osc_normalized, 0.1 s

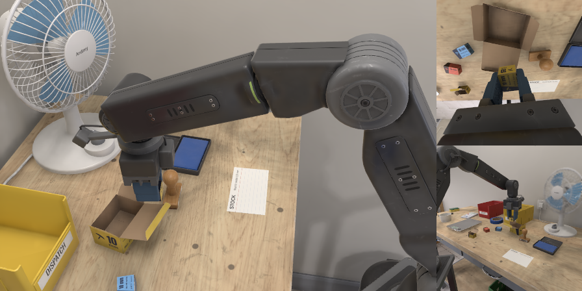R 401 246 129, 0 0 -100, 81 -58 0, 29. Camera -88 435 664, 62 -42 -66, -57 -82 -1

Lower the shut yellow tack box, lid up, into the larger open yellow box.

[0.073, 0.081, -0.020, -0.002, 0.002, -0.057, 0.45]
